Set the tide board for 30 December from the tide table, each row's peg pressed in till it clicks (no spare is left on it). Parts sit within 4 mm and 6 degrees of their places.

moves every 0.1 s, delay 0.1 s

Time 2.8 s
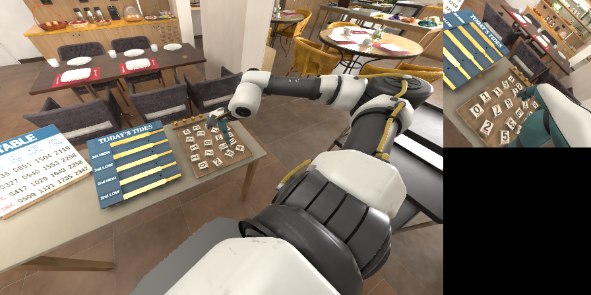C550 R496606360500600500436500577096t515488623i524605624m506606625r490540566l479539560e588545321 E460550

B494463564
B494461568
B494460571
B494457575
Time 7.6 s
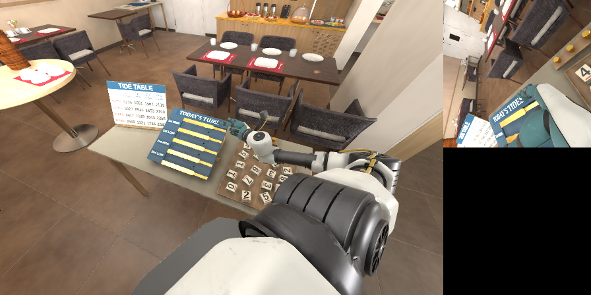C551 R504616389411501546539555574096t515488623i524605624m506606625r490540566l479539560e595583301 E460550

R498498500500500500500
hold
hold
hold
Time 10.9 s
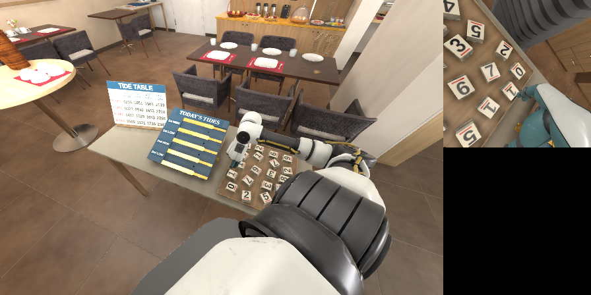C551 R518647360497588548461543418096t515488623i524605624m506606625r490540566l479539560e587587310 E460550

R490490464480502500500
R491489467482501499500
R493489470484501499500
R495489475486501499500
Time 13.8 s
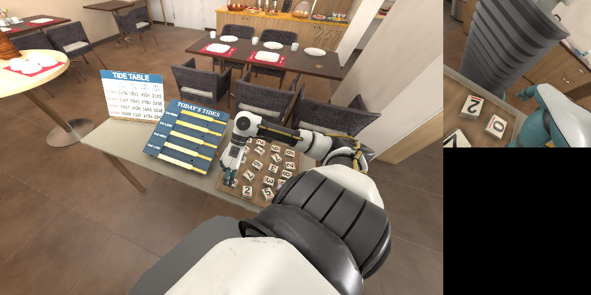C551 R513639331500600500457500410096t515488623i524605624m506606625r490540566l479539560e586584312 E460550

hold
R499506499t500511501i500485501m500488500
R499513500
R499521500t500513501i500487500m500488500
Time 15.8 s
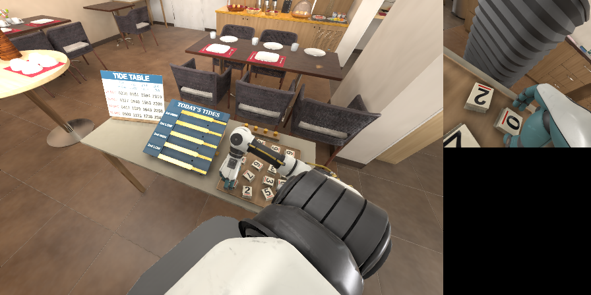C551 R513658330500600500458500409050t515514624i523579625m506580625r490540566l478539560e576607300 E460550

R499504500
R499501500
hold
hold
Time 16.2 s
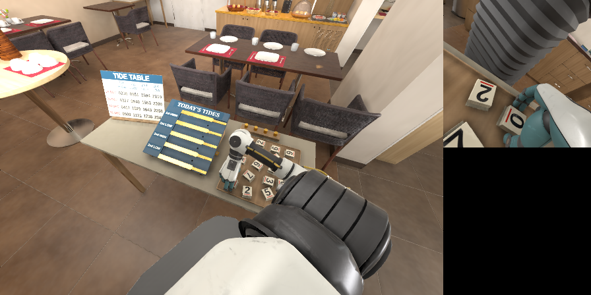C551 R513661331500600500458500409050t515514624i523579625m506580625r490540566l478539560e574609298 E460550

hold
R500499499t500506500i500490500m500490500
R500499500
Ri500495500m500495500
R500499500t500504500i500497500m500497500
Rt500507499i500497499m500497499r500500499l500500499
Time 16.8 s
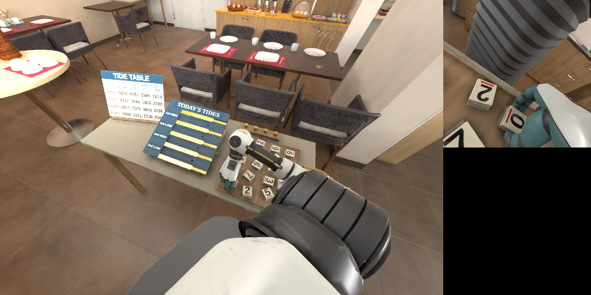C551 R513661331500600500458500409038t515519624i524572625m506572625r490540566l478539560e575609298 E460550

Rt501515497i499491498m500492497r500500497l501500498
Rt502523494i499488497m500489496l501501497
Rt502522495r500500497
R499495500t502522495i499488498m500489497r500500497l501501497
R499489500
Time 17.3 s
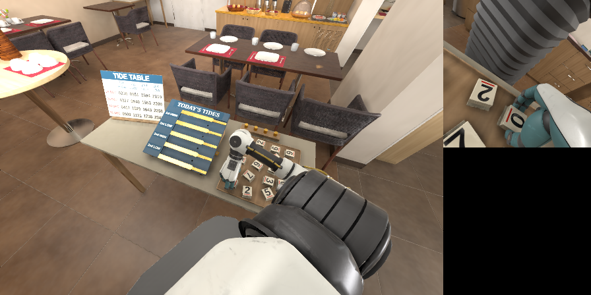C551 R513661331500600500458500409035t515521624i524571625m506571625r490540563l479539557e575609298 E460550

R499480501r500500497l500500498
R499473501r500500497l500500498
R498466504501502500500
R496463508503506499500t502521495i499489497m499490497r499501497l500501498
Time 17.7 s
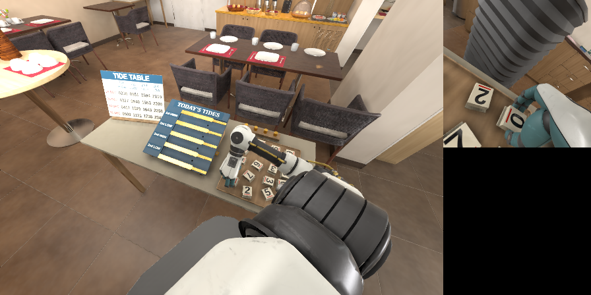C551 R513654331500600500458500409035t515521624i524570626m507570625r491540560l479540554e578604302 E460550

R491466520507513498500t502520495i499490497l500501498
R486471533512521496500m499491497
R481474548516531497500r500501499l500501499
R478476558518538499500t502521495m500490497l500501499
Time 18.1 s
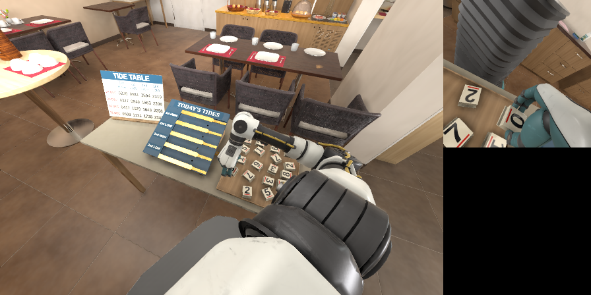C551 R510641339505599509443510418035t515520624i524570625m506570625r490541557l479541552e583591311 E460550

R477477563519543502500t502522494i498489497r500501499
R477478564519545505500t502523494r500501499
R479479562518546509500
R480480558517545512500i499488497m499489496
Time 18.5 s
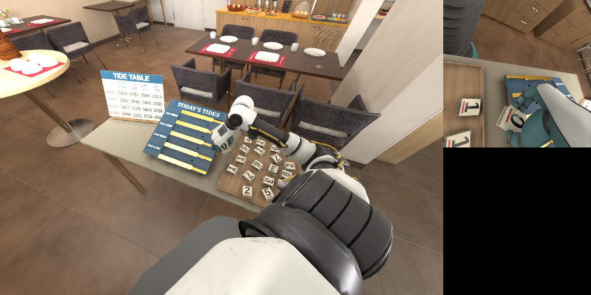C551 R502632364514595528409524466034t515521624i523570625m506570625r490542556l478542551e576596313 E460550

R484483550515540513500
R487486540513534513500
R491491528510524510500
R494495516507515507500
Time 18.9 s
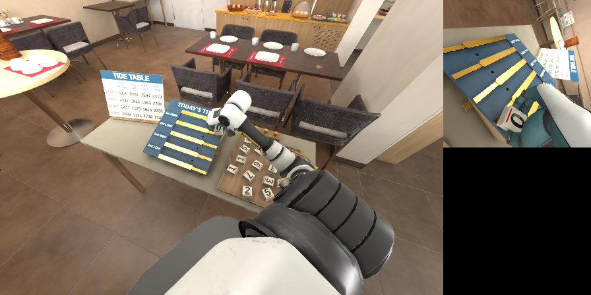C551 R496625385516591537403508524034t515521624i524570625m506570625r490542556l478542551e562608311 E460550

R497497507504507503500
R499499502502503501500
hold
hold
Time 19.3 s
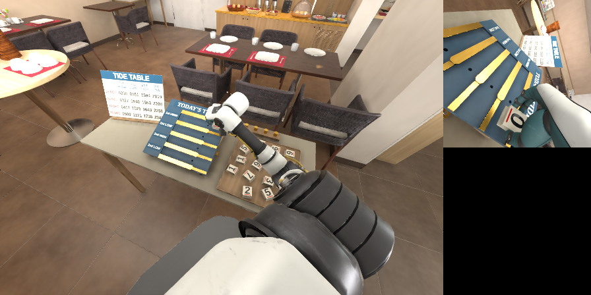C551 R495624390516590541407500537034t515521624i524570625m506570625r490542556l478542551e557612309 E460550

hold
hold
R500498498
hold
hold
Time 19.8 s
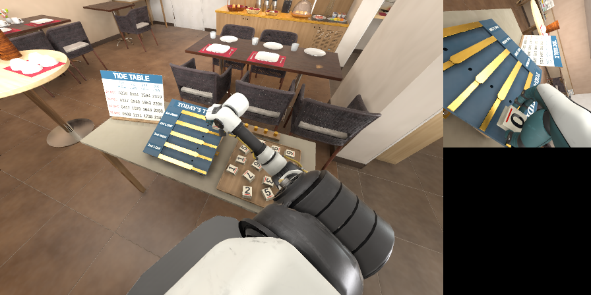C551 R495624390516590541407500537034t515521624i524570625m506570625r490542556l478542551e557612309 E460550

hold
R500503500499500500500
R501509502
R502513503
R502514504
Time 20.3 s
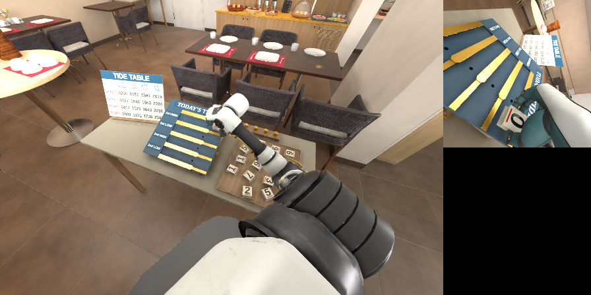C551 R495626391516590540407500537034t515521624i524570625m506570625r490542556l478542551e558612309 E460550

R501512504
R501508502
R500505500
R499503499499499500500
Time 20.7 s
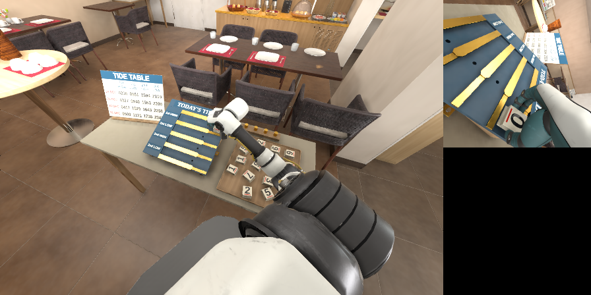C551 R496631392516590540407500537034t515521624i524570625m506570625r490542556l478542551e557613307 E460550

R498501498498499500500
R498500499496500501500
R498501501493500503500
R497502503491500504500
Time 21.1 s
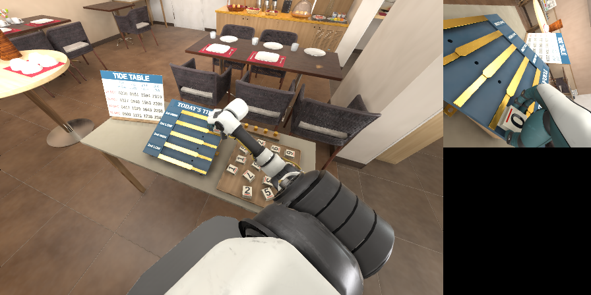C551 R496633392516591537407501537034t515521624i524570625m506570625r490542556l478542551e557613308 E460550

R493501504
R488501505
R483501507
R479501509
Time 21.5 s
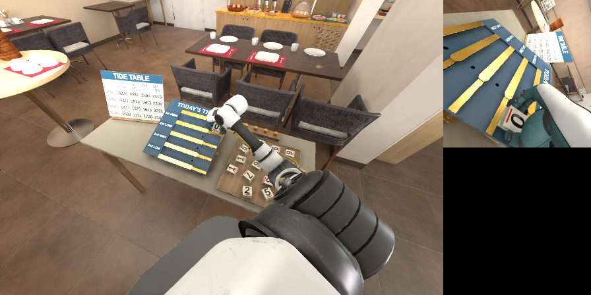C551 R493633394512595530407500537034t515520624i524570625m506570625r490542556l478542551e553612311 E460550

R474500510
R471499510
R475499508
R483498505
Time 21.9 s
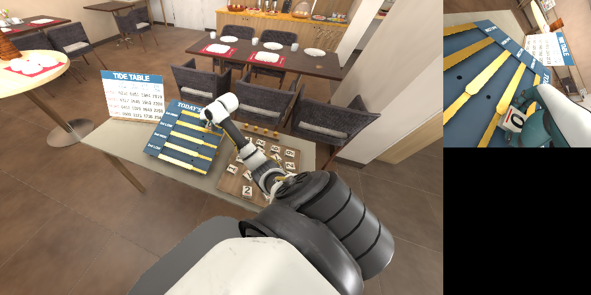C551 R484633398512595530407500537034t515520624i524570625m506570625r490542556l478542551e538615313 E460550

R492498502501500500500
R497498500
hold
hold
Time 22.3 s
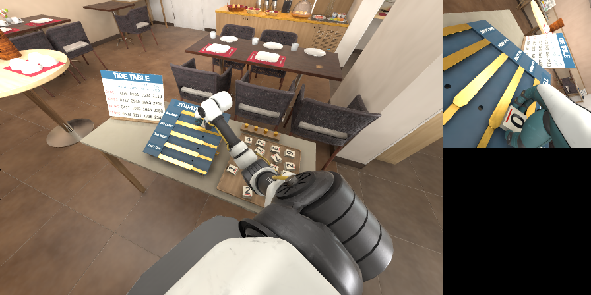C551 R480633400512594530407500537034t515520624i524570625m506570625r490542556l478542551e532615313 E460550

Rt500512498i499494499m500495499
R501498498t500499500i500499500m500499500
R500494497t500498500i500502500m500502500
R500489495t500496500i500504500m500504500
R500480494500500500500t500495500i500508500m500509500r500499502l500499501
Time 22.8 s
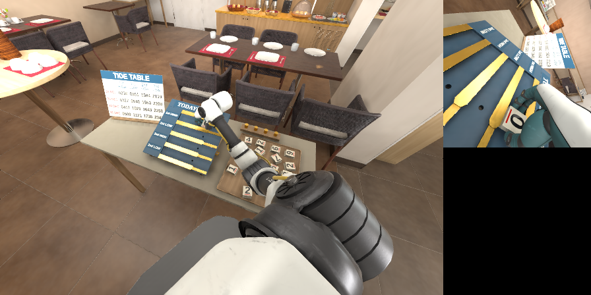C551 R480632399512594530407500537039t515518624i524571625m506571625r490542556l478542551e532615313 E460550

R502472492499500500500t500495500i500507500r500497503l501497503
R510466493498499501500t500498500r500498506l500499504
R520464495497499502500r500499504l500499503
R533467497496498502500r500500503l500501504
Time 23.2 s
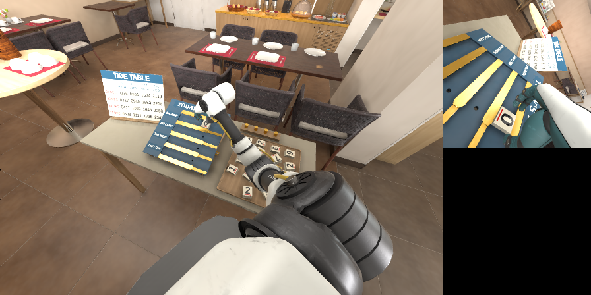C551 R482622397511595529407500536051t515514624i524579625m506579625r490540560l478540554e535613316 E460550

R541475498494497502500r500500502l501499504
R545486499493497502500r500500502l501499504
R545496499493497502500r500500502
R546507498492496502500r500500502
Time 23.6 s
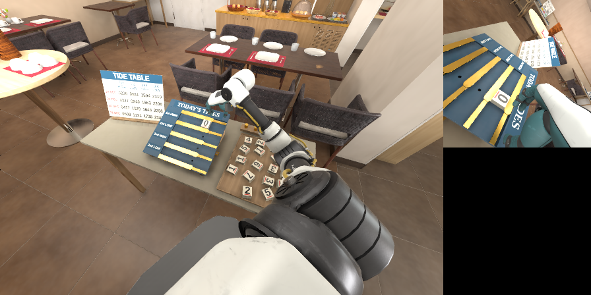C551 R498614396508597522405501533050t515514624i524579625m506580625r490540563l479539559e558600322 E460550

R546516498491496503500r500500502
R548526500491497503500r500500502
R549535502492498503500
R549544504494498502500
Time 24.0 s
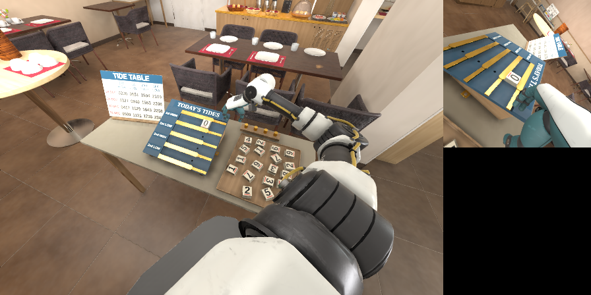C551 R517622396504599511404501528050t515514624i524579625m506580625r490540566l479539559e582578320 E460550

R548549505495498502500
R540550502495498502500
R531547498495498501500
R519535496496499501500
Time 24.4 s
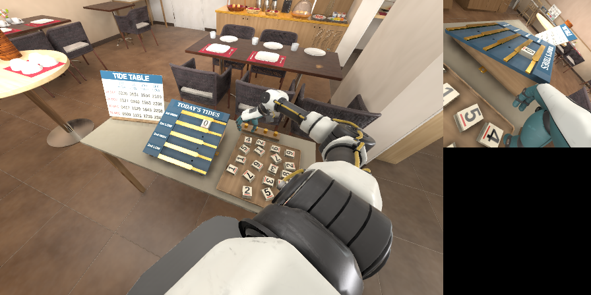C551 R535643397500600503403500525050t515514624i524579625m506580625r490540566l479539559e585577318 E460550

R509522495498499500500
R503510496
hold
R500498499500500500500
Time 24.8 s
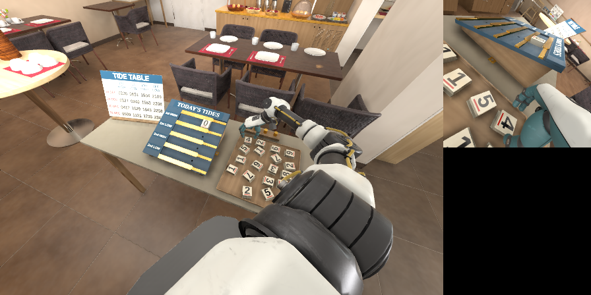C551 R539651396500600500403500524050t515514624i524579625m506580625r490540566l479539559e581585317 E460550

hold
hold
R499501499
R499505499
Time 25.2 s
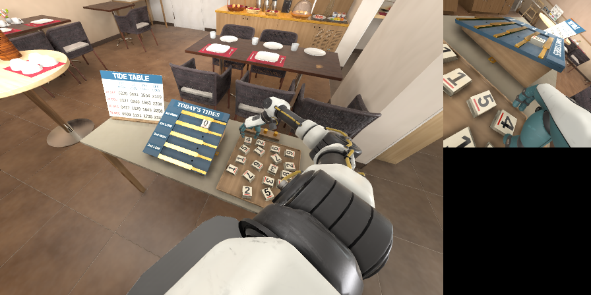C551 R539651396500600500403500524050t515514624i524579625m506580625r490540566l479539559e581585317 E460550

R499510499500499500500
R500513499
R499515500
R500515499
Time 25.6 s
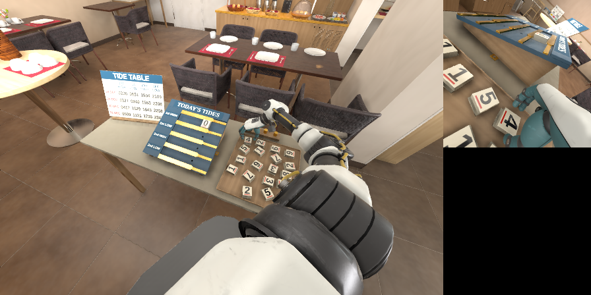C551 R539656396499600500403500523050t515514624i524579625m506580625r490540566l479539559e578588317 E460550

R499510499
R500506499
hold
hold
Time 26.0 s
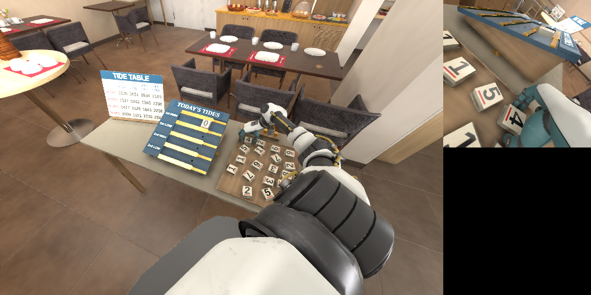C551 R539661397499600500403500523050t515514624i524579625m506580625r490540566l479539559e575592317 E460550

hold
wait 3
R500497498
hold
hold
